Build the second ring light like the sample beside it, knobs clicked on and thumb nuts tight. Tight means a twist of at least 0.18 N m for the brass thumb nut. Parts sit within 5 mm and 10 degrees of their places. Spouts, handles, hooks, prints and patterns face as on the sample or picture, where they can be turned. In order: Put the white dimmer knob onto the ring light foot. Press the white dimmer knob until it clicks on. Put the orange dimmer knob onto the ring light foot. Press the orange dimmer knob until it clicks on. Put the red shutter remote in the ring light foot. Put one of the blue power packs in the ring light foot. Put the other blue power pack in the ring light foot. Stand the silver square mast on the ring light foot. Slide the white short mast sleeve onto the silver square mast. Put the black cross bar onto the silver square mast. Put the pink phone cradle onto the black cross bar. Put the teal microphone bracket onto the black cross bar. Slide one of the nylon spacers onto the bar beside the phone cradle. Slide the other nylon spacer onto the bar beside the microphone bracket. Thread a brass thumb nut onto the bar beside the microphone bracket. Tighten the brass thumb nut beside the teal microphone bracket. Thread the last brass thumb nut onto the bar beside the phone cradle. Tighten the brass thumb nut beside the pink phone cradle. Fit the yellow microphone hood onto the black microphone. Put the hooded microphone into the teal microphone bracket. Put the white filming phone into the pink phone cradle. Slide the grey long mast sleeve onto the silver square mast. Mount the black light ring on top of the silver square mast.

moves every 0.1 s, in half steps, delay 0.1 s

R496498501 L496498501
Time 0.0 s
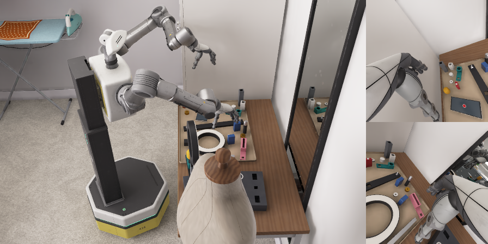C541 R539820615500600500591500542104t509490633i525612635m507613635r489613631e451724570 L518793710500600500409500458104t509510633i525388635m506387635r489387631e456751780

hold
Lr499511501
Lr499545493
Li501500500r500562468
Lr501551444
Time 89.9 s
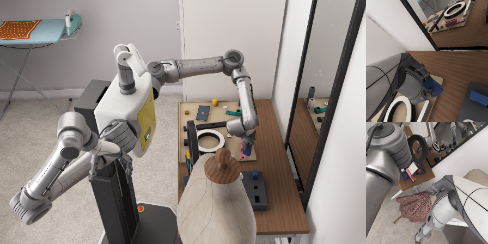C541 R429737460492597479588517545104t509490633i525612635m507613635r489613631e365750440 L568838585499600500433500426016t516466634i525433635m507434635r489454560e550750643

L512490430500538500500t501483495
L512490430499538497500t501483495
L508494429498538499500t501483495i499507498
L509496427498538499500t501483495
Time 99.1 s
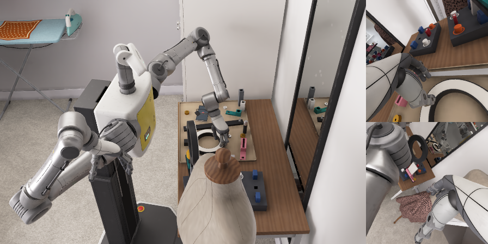C541 R429737461492597479588517545104t509490633i525612635m507613635r489613631e365749440 L534860622500600500444500583043t514479634i526420635m507419635r489456571e509749704

hold
hold
L499500497
hold
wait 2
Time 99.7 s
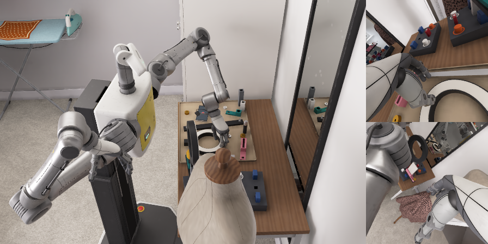C541 R429737461492597479588517545104t509490633i525612635m507613635r489613631e365749440 L535860622500600500444500583043t514479634i526420635m507419635r489456571e509749704

L496506499
L493514495
L489526494501500498500
L486534491
L489538494
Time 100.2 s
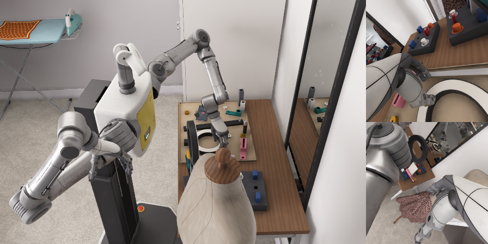C541 R429737461492597479588517545104t509490633i525612635m507613635r489613631e365749440 L533864621500600500444500583043t514479634i526420635m507419635r489456571e509755704

L495534496
L498526499
L496518501e492522504
L494510504
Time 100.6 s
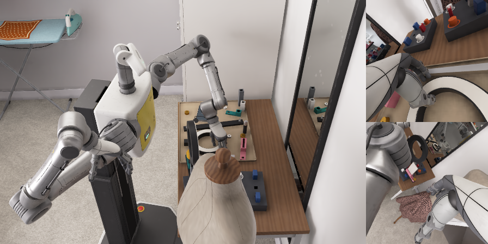C541 R429737461492597479588517545104t509490633i525612635m507613635r489613631e365749440 L532871620500600500444500583043t514479634i526420635m507419635r489456571e509761703

L495504509
L492498512
L488498515
L488498517
